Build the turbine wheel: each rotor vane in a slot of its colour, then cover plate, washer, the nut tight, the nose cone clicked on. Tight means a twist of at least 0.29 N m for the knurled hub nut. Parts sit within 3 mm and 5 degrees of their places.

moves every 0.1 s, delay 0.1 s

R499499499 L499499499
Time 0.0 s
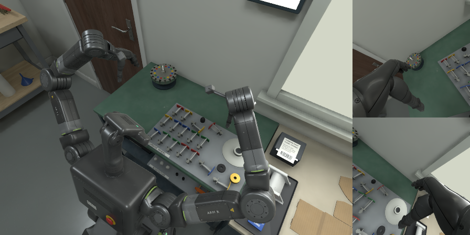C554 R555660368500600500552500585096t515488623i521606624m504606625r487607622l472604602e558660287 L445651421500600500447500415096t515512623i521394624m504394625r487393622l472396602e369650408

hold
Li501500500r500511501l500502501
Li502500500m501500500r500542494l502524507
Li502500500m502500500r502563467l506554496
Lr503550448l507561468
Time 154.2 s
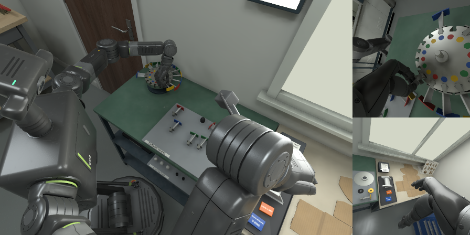C554 R545601283500600500597500522096t515488623i521606624m504606625r487607622l472604602e485605230 L482711462535594493588470538001t515462624i523446625m507447625r490457556l478459551e415650458

L499501499t499485495m498510495
L499502499
hold
L499500499
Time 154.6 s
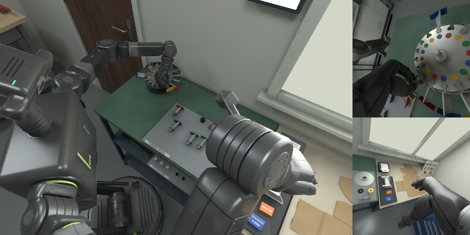C554 R545601283500600500597500522096t515488623i521606624m504606625r487607622l472604602e485605230 L482712462535593493588470537001t515463625i523446625m506447625r490457556l478459551e415651458

L499500499
L499500499
L499501499
L499501499
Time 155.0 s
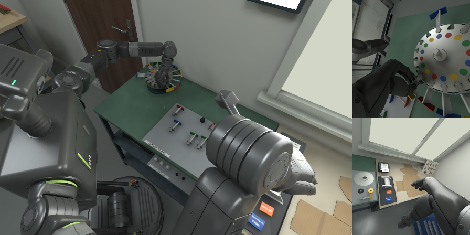C554 R544601283500600500597500522096t515488623i521606624m504606625r487607622l472604602e485605230 L482713462535594493588470537001t515463625i523446625m506447625r490457556l478459551e415651458

hold
hold
hold
L499501500500500499500e499496501
L499503500
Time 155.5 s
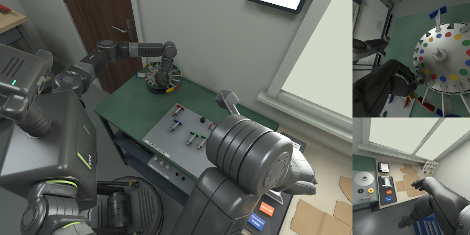C554 R544601283500600500597500522096t515488623i521606624m504606625r487607622l472604602e485605230 L482713462535594493588470537001t515463625i523446625m506447625r490457556l478459551e415651458

L498505500500500498500
L498508499
L498507499
L499505499500500499500t500488496i500504499m499507496
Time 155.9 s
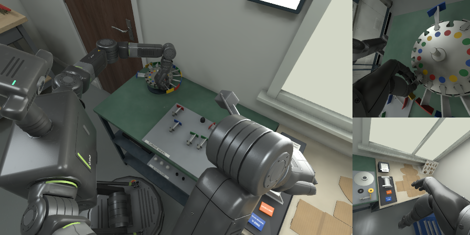C554 R544601283500600500597500522096t515488623i521606624m504606625r487607622l472604602e485605230 L482716463537593493587468537001t515463625i523446625m506448625r490457556l478459551e414651459

Lt500496499i500501500m500503499
Lt500501500i500499500m500499500
Lt500501500i499498500
Lt500502500i500498500m500498500
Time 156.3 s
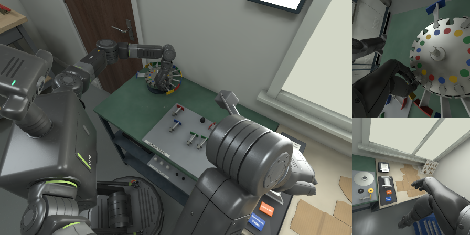C554 R544601283500600500597500522096t515488623i521606624m504606625r487607622l472604602e485605230 L482718462537593493587468537003t515464625i524445625m506447626r490457556l478459551e414651459

Lt500502500i500497500m500498500
Lt500505500i500494500m500493500r500501501l500501501
Lt500503500i500495500r500500503
Lm500495500r500501504l500501504
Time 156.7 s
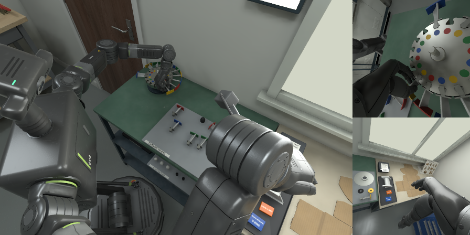C554 R544601283500600500597500522096t515488623i521606624m504606625r487607622l472604602e485605230 L482718463537593493587468537012t515468625i523440625m506442626r490457557l478459551e414651458

L499498499r500501503l501501504
L499492499r500503504l501501506
L499483500r500502504
L500472499r500501505l500500504
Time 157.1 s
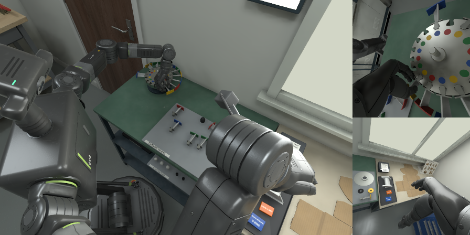C554 R544601283500600500597500522096t515488623i521606624m504606625r487607622l472604602e485605230 L482716463537593493587468537015t515469625i523439625m506438626r490459562l479461557e414651459

L500464499r500500502l500500502
L499460499r500500502
L499461499
L499469499
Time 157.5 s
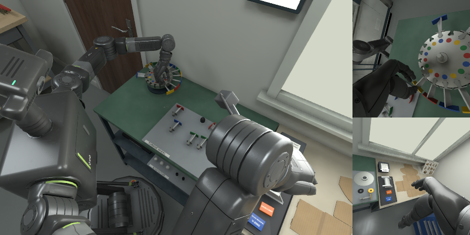C554 R544601283500600500597500522096t515488623i521606624m504606625r487607622l472604602e485605230 L482701463537592493587468537015t515469625i523439625m506438626r490460565l478461559e413647459

L499479499
L500489499
L500495499
hold
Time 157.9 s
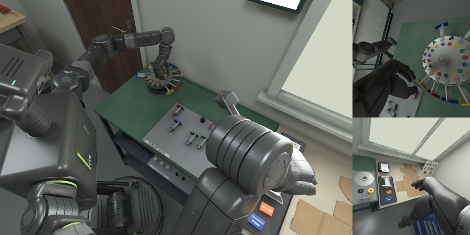C554 R544601283500600500597500522096t515488623i521606624m504606625r487607622l472604602e485605230 L482694462537593493587468537015t515469625i523439625m506438626r490460566l478461559e413645460

hold
B500499501
B504493507
B512482520
B520471533
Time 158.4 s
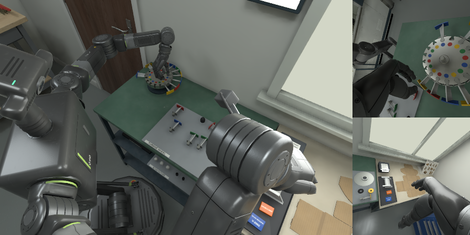C554 R545601284500600500597500523096t515488623i521606624m504606625r487607622l472604602e487605229 L481694463538592493587468538015t515469625i523439625m506438626r490460566l478461559e413645459

B526461544
B531454551
B533452555
B533453553
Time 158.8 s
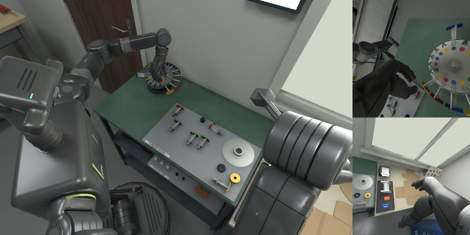C554 R563601287500600500594500535096t515488623i521606624m504606625r487607622l472604602e512605227 L478693457538592498582468548015t515469625i523439625m506438626r490460566l478461559e411645446

B529459547
B523467539
B515478526
B507489512
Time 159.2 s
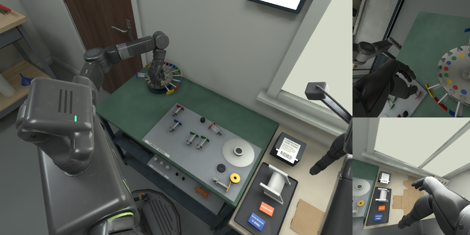C554 R586602296500600500588500548096t515488623i521606624m504606625r487607622l472604602e542605230 L476694452537593503574468559015t515469625i523439625m506438626r490460566l478461559e409645431

hold
hold
hold
hold
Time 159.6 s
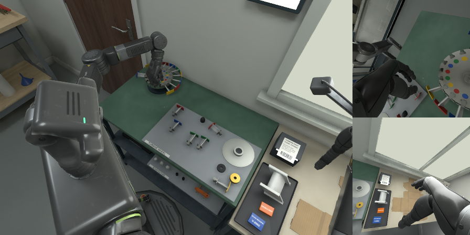C554 R586601298500600500587500550096t515488623i521606624m504606625r487607622l472604602e546604230 L474694452538592504572468561015t515469625i523439625m506438626r490460566l478461559e409645429

hold
hold
hold
hold
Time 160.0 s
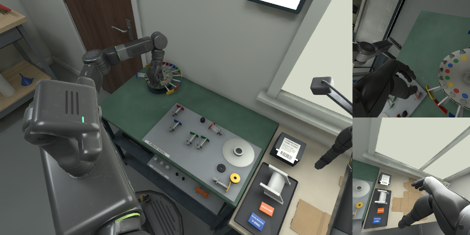C554 R587602298500600500587500550096t515488623i521606624m504606625r487607622l472604602e546605230 L475694452538593504573468561015t515469625i523439625m506438626r490460566l478461559e410645429

L500499496500498500500
L504499491500494500500
L513500478500485500500
L521501465499476501500
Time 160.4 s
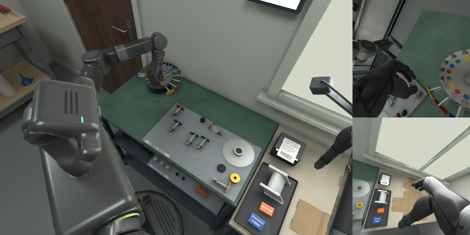C554 R587601298500600500587500550096t515488623i521606624m504606625r487607622l472604602e546605230 L475694450537593505570468564015t515469625i523439625m506438626r490460566l478461559e410645429

L529506452499467501500
L534511444499460500500
L537518440498457500500
L538522439498456500500e513511499
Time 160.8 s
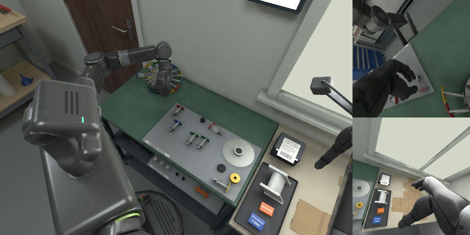C554 R587601298500600500587500550096t515488623i521606624m504606625r487607622l472604602e546605230 L487697433530593521535469588015t515469625i523439625m506438626r490460566l478461559e411648428

L539526439498455499500e518513498
L538527440498455499500e524518496
L537527441498457498500e530520494
L536527443499459498500
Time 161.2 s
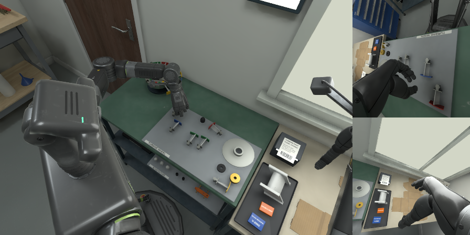C554 R587601298500600500587500550096t515488623i521606624m504606625r487607622l472604602e546605230 L503708409511594533474471592015t515469625i523439625m506438626r490460566l478461559e419654427

L532524451499464498500
R499499499 L527521459499469498500
L518515473500479498500
L509510485500489498500
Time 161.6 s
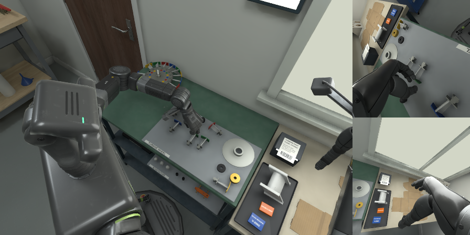C554 R587602298500600500587500550096t515488623i521606624m504606625r487607622l472604602e546605230 L516719388494594533431473567015t515469625i523439625m506438626r490460566l478461559e434664423

L502505494
L500501498500499499500
hold
hold
